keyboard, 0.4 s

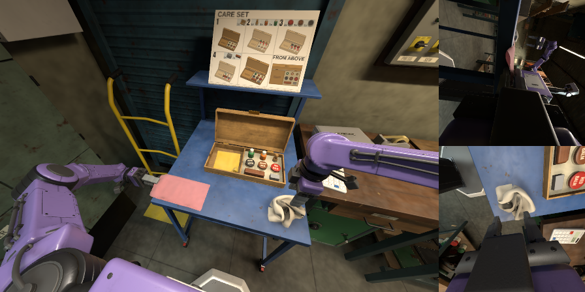R 246 445 234, 0 100 0, 25 0 97, 50. L -287 584 370, 97 0 -26, 0 -100 0, 13. Base. Camera 1412, 0 69 72, 100 0 0

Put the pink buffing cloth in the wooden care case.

L> f5 s1 x8
